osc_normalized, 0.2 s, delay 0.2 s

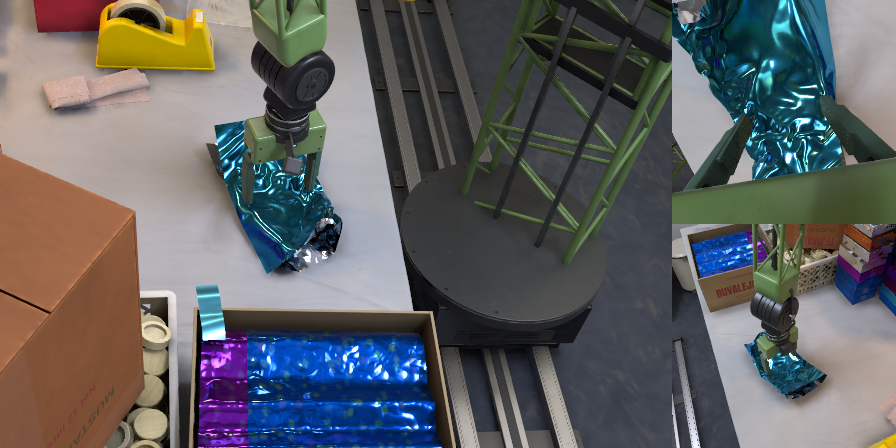R 678 -141 784, 0 0 -100, 90 -43 0, 92. Base. Camera 1455 486 1821, -56 -37 -74, -65 75 13

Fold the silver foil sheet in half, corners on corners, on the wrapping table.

[-0.003, 0.003, -0.047, 0.000, 0.000, 0.000, -0.77, 0.000, 0.000, 0.000]
